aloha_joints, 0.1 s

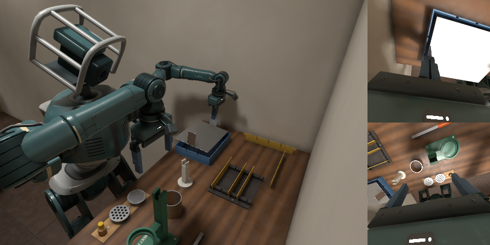R joints 123 19 -87 99 -57 98 -96, 352 -19 307, 0 0 -100, 0 -100 0, 110. L joints 81 117 -81 104 -82 95 -8, 200 581 117, -7 -9 -99, 9 -99 8, 2. Torso joints 326. Base. Camera 739 -400 741, -51 69 -51, 80 60 1
[1.413, 2.050, -1.416, 1.822, -1.428, 1.654, -0.133, 0.02, 2.142, 0.331, -1.517, 1.732, -0.995, 1.705, -1.684, 1.00, 0.326, 0.000, 0.000, 0.000]

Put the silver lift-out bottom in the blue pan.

[1.401, 2.023, -1.441, 1.791, -1.435, 1.625, -0.142, 0.00, 2.142, 0.332, -1.517, 1.735, -0.994, 1.705, -1.683, 1.00, 0.326, 0.000, 0.000, 0.000]
